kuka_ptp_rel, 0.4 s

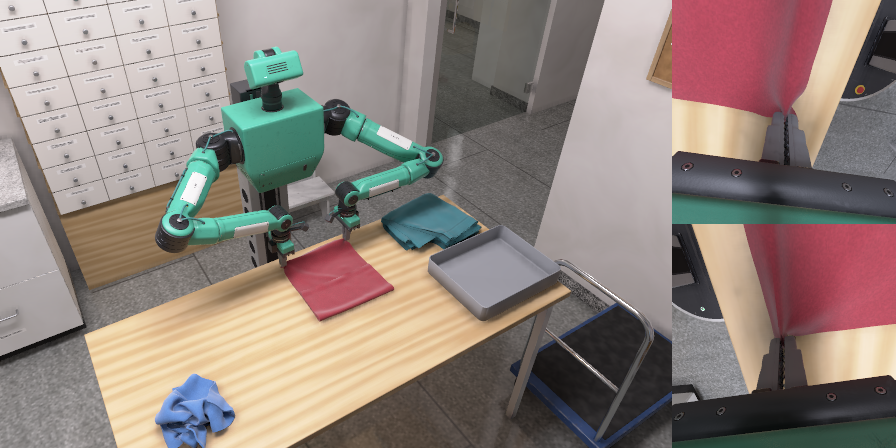R joints 85 41 -114 134 -110 73 6, 348 -143 48, -5 0 -100, 100 2 -5, 3. L joints 63 41 -91 133 -114 91 4, 346 131 49, -6 1 -100, -100 -4 6, 2. Torso joints 645. Base. Camera 1702 -720 1369, -68 40 -62, 52 86 -1

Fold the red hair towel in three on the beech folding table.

R: GRIP(0.0)
L: PTP_REL {A1 -0.09, A2 -0.20, A3 -0.05, A4 0.00, A5 -0.12, A6 0.05, A7 0.20}
L: GRIP(0.0)
